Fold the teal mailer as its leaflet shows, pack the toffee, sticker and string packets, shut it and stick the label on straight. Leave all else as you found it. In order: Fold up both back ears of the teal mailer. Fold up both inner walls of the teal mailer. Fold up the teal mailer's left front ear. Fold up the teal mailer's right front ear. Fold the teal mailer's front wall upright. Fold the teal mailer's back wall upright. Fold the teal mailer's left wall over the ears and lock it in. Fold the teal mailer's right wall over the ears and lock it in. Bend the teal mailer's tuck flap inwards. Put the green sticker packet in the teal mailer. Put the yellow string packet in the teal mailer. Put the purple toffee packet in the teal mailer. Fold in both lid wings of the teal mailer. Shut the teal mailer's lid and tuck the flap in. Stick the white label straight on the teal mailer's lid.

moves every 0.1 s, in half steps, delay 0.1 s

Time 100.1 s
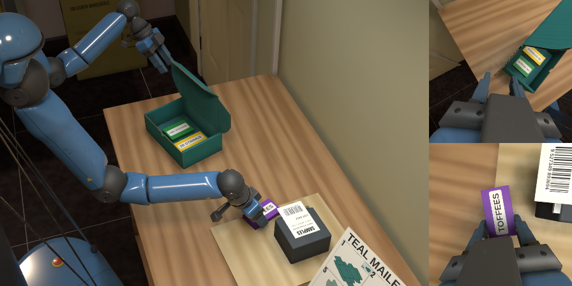C543 R521827517533591525561500421059e422772502 L452787649550584479462500407044e362766617

R498454500
R498458500
R500474500
hold
hold
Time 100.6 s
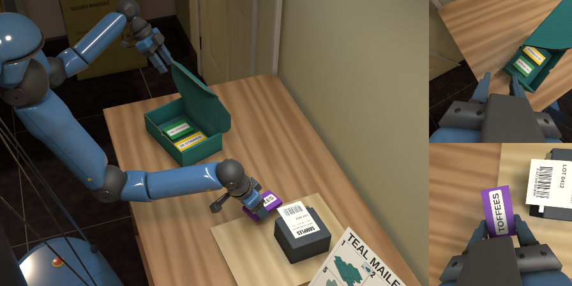C543 R521818517533591525561500421059e422772502 L452787649550584479462500407044e362766617

hold
R478470524
R455444552500502498500
R437452572
R429470586500502500500
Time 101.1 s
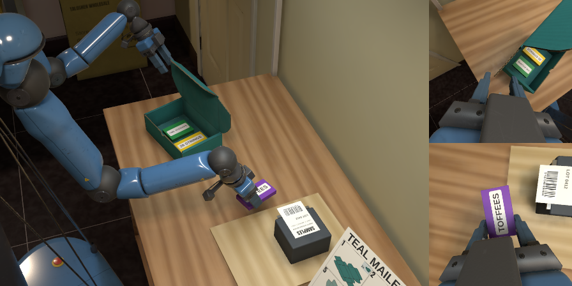C543 R513810526534591525560499420059e415775504 L452787649550584479462500407044e362766617

R427480591
R429486590
R431490590
R431492592
R431494594
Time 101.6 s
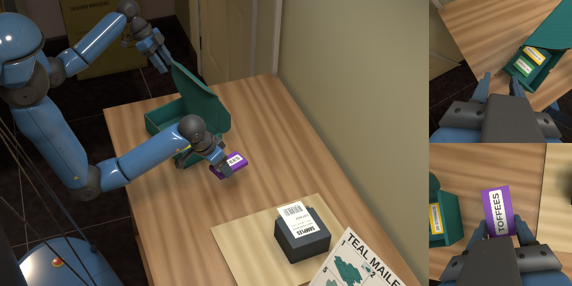C543 R493806552535591524559499420059e403777508 L452787649550584479462500407044e362766617

R431496594502502502500
R433498594
R432502596
R434504596
R436506596
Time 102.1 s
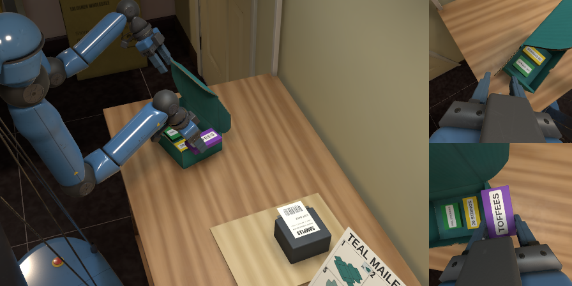C543 R474806578534591524558499419059e399778513 L452787649550584479462500407044e362766617

R438512597
R443522593502500500500
R456538578
R470554557502502500500
R487556531
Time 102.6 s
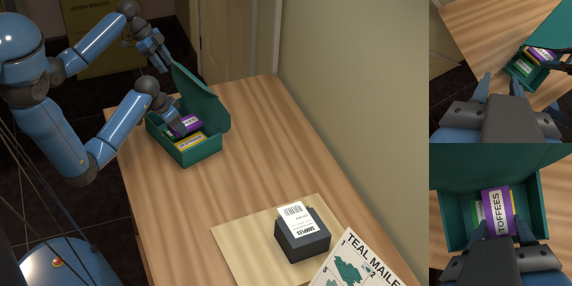C543 R461815601535591524558499418059e399776521 L452787649550584479462500407044e362766617

R499550508
R504540498
R504530498500500500513
R502516500
hold
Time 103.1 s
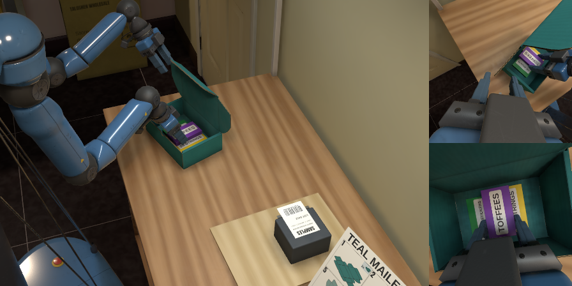C543 R461825603535591524557500418059e399776521 L452787649550584479462500407044e362766617

hold
hold
hold
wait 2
R494464495500494500500
R493428487502486500472
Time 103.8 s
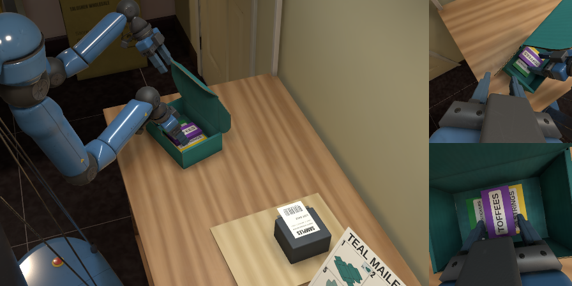C543 R461824603534591524558500419072e398776520 L452787649550584479462500407044e362766617

R511422469504468500500
R535430449504452500500
R554440437504450500500
R569450434506454499500
R577454435506458499500
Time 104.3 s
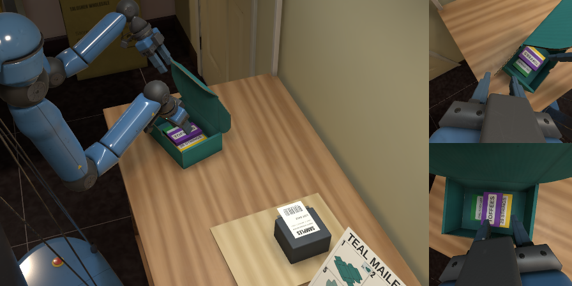C543 R469805590523590538583503445044e402777515 L452787649551584479462500407044e362766617

R578454439504460496500
R582452446504460496500
R585452454506458497500
R585454474509452495500
R579458498509450493500
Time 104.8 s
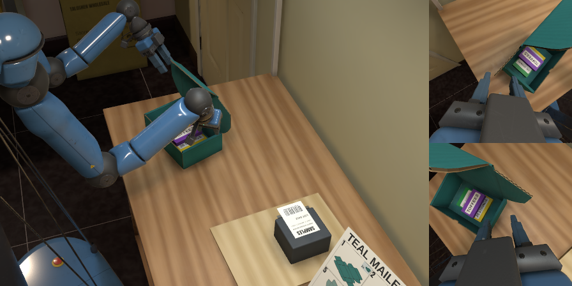C543 R492792576506586551598503483044e423770517 L452787649551584479462500407044e362766617

R552474519505464494500
R523490530502482496500
R506498523
hold
hold
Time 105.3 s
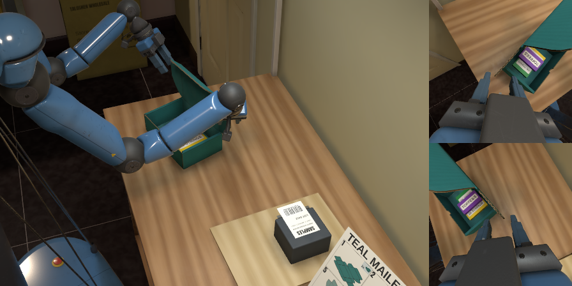C543 R502787580497584554600500506044e433764520 L452787649550584479462500407044e362766617

R500500498500500500500
hold
R500500504 L504500498
R498498526 L523500492
R495498548 L544500486
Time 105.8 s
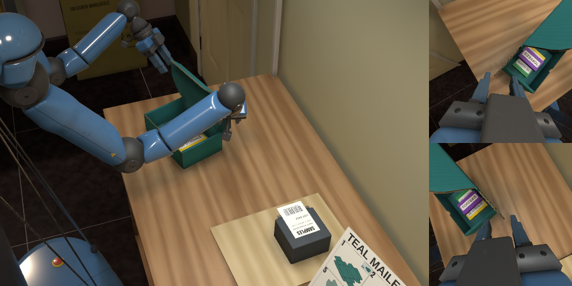C543 R502787581497584554600500506044e434764521 L453787649550584479462500407044e363765617

R495498556 L552500483500502500500
R495500554500500500460 L550500483500502500460
R497500534500500500460 L531498489500500500460
R499498510500500500460 L508498497500500500460
L498498500500500500462
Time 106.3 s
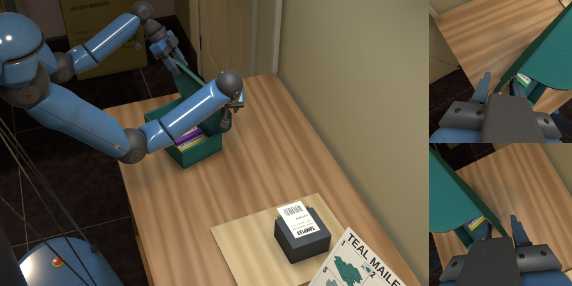C543 R501787593497584554600500506044e435762526 L464787645550584479461500408031e370762617

R498498498500500500460
hold
hold
hold
R501500494 L496500502
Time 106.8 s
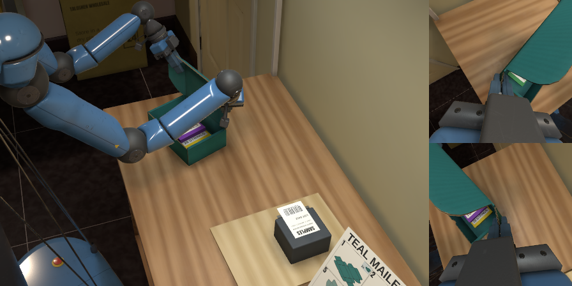C543 R500787593496584554600500507006e435761526 L464787644550584478461500408007e370761617

R486500483 L479500490
R468500473500506500500 L464498478500494500500
R472500477500526500500 L470498481500474500500
R481500488498548500500 L483498486500452502500
R486500497498564500500 L491500487500436502500
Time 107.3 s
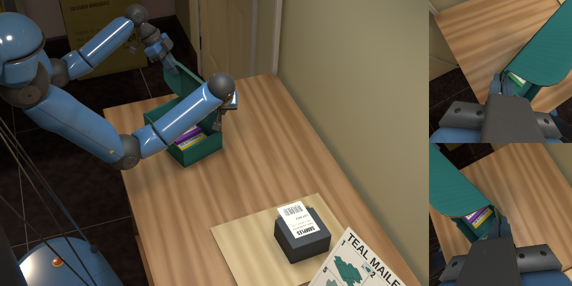C543 R495787590503584555600500494006e426768523 L459787641553584485473500404007e363767611

R484500500500572500500 L495500485500428500500
R480502502504574496500 L494502481502426496500
R476504500509574491500 L490502477503428490500
R472504497515566489500 L486504475506434484500
R468506495519556486500 L482508474508442479500
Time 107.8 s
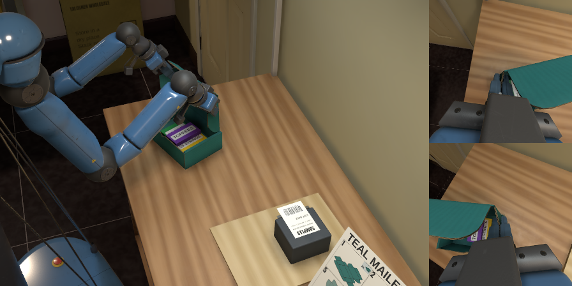C543 R490787590542581542573498432006e407775519 L457787636554580525540501408007e355773598

R467512491524538480500 L476514474511462473500
R465516485527520472500 L470518475517480468500
R462522478528508464500 L464526476524488464500
R462526476530502459500 L460534476526494462500
R466528479530500461500 L464538478528496464500
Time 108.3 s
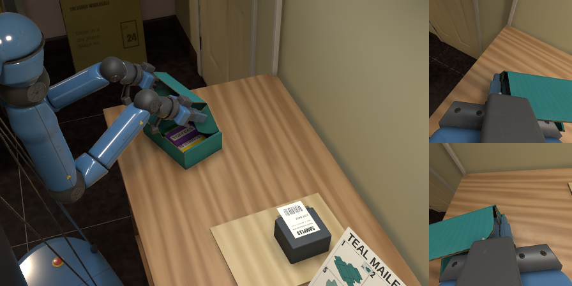C543 R481792586570555545553502415006e384779499 L450791629568553551562497421007e330779590

R472528479526500464500 L469540483523496468500
R479526486521498470500 L479538488518498476500
R485522492514498479500 L487532493511500485500
R490518495509500487500 L490526495505498490500
R492514497509500489500 L492526497505498492500
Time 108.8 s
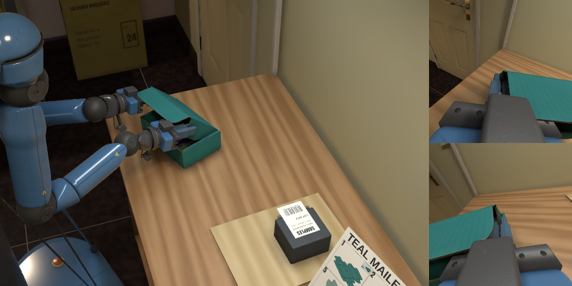C543 R474798581581522554555503416006e376777488 L443797625578520559561496420007e318779589

R494514495509500489500 L492526497505498492500
R492514495509500489500 L492526497505498494500
R494516495509500489500 L492526497505498494500
R494516495509500489500 L492526497505498492500
R494514497509500489516 L492526499503498492515
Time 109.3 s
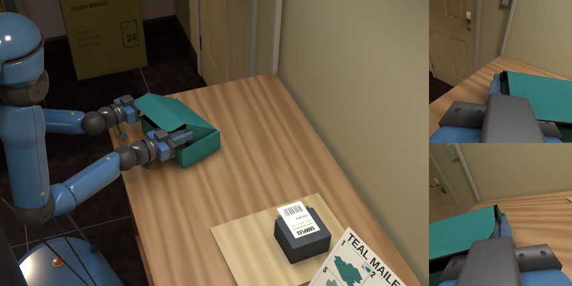C543 R472802580583508556556504417006e375777487 L442801623580504560560496420007e317779589

R496506500505500492500
L498514502
hold
hold
hold
